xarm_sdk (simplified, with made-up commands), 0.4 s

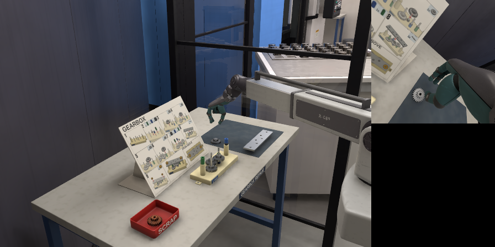R 804 -347 126, 0 1 -100, 100 5 0, 27, tips 15 27 121, 24 68 123, 6 69 123, -8 32 78, -18 32 70. Base. Camera 22 999 778, 53 -75 -39, -82 -57 -3
arm.set_servo_cartesian([803.6, -347.3, 126.2, 179.9, -0.7, 93.0])
arm.set_gripper_position(247)
arm.move_thumb(15.0, 26.7, 121.5)
arm.move_index(23.7, 68.5, 122.9)
arm.move_middle(6.1, 69.0, 122.7)
arm.move_ring(-8.4, 31.6, 77.8)
arm.move_little(-18.4, 32.1, 70.0)
base.move(0.0, 0.0, 0.0)

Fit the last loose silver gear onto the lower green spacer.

arm.set_servo_cartesian([812.2, -360.5, 57.8, 180.2, -0.2, 92.5])
arm.set_gripper_position(242)
arm.move_thumb(15.2, 26.7, 121.5)
arm.move_middle(6.0, 68.4, 122.6)
arm.move_ring(-8.5, 31.2, 77.2)
arm.move_little(-18.0, 31.7, 69.5)
